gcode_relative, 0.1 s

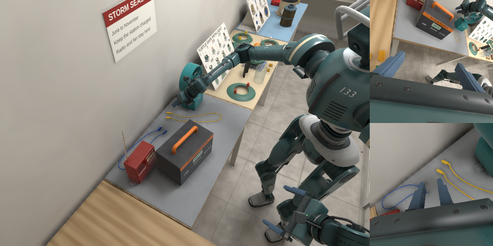R 571 -447 151, 48 -38 -79, -85 -43 -31, 26. L 447 277 359, 22 -76 -61, -78 -52 35, 110. Base. Camera 791 482 1053, -18 -64 -74, -96 28 -1

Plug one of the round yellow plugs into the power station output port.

T1 G91 G1 X7.3 Y-10.9 Z-20.8 A-3.8 B1.8 C4.7 S25.8
